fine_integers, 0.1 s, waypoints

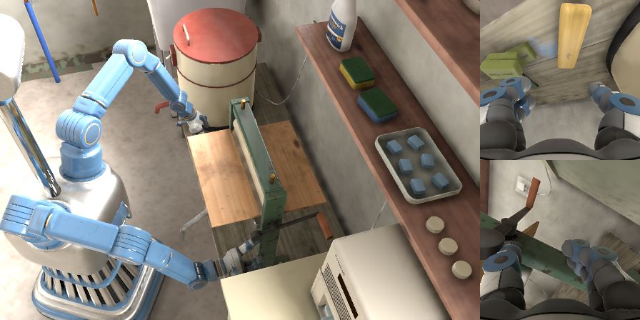R 709 -2 725, 84 54 11, 30 -29 -91, 58, tips 0 -64 119, 11 12 112, -15 22 117. L 336 577 579, 46 10 -88, -21 98 0, 73, tips 0 49 116, 15 -47 118, -16 -47 117. Camera 784 -669 2163, -13 58 -80, 97 26 3
70939,-199,72547,-15038,4514,-11378,5825,0,-6421,11893,1074,1166,11199,-1478,2163,11692,33558,57659,57863,-2730,26432,723,7318,0,4859,11570,1486,-4717,11751,-1554,-4719,11746

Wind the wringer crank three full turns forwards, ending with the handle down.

71327,158,81108,-15039,5082,-11021,6566,0,-7162,11576,1155,1154,11219,-1421,2181,11699,33445,57699,57808,-2736,26421,728,7443,0,4960,11558,1486,-4783,11742,-1554,-4709,11745
